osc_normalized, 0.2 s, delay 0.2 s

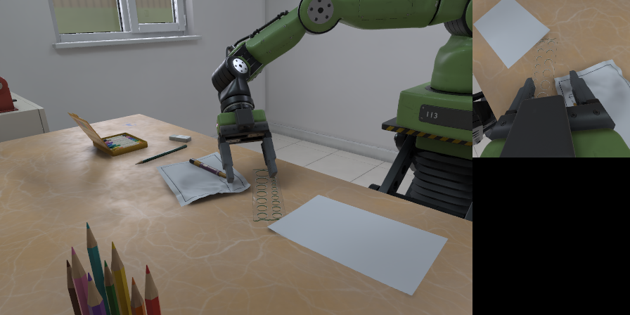R 484 -205 33, 34 61 -72, 86 -50 -1, 72. Camera 901 219 294, -62 -69 -36, -74 68 -3

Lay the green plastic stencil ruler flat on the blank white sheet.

[0.038, 0.060, -0.005, -0.002, 0.005, -0.095, 0.25]
